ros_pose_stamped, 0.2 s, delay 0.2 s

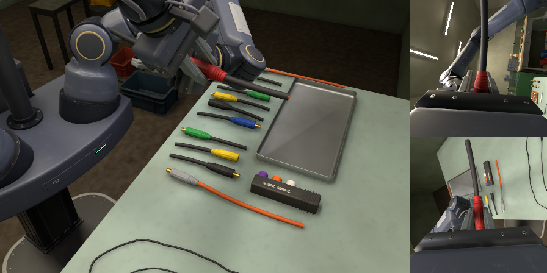R 501 57 350, 14 54 -83, -2 -83 -55, 20. L 419 15 373, -32 -85 43, -2 -44 -90, 28. Camera 776 -342 640, -42 62 -66, 82 57 1
right_pose: {position: {x: 0.5006, y: 0.0570, z: 0.3502}, orientation: {x: -0.956, y: 0.028, z: -0.064, w: 0.286}}
right_gripper: {position: 0.0204}
left_pose: {position: {x: 0.4191, y: 0.0148, z: 0.3731}, orientation: {x: -0.135, y: -0.519, z: 0.839, w: 0.093}}
left_gripper: {position: 0.0280}

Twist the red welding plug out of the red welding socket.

right_pose: {position: {x: 0.5005, y: 0.0571, z: 0.3508}, orientation: {x: -0.955, y: 0.029, z: -0.063, w: 0.287}}
right_gripper: {position: 0.0000}
left_pose: {position: {x: 0.4183, y: 0.0143, z: 0.3716}, orientation: {x: -0.144, y: -0.536, z: 0.826, w: 0.100}}
